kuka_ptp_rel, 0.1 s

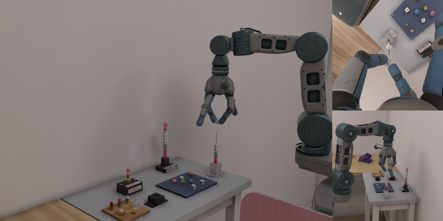R joints 13 -30 0 98 1 82 22, 532 56 210, 0 0 -100, 99 -11 0, 9, tips 0 -13 158, 112 0 148, 0 15 157, -112 0 147. Torso joints 520. Camera -74 1249 521, 56 -80 -21, -82 -57 1

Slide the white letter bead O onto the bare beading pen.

GRIP(0.0)
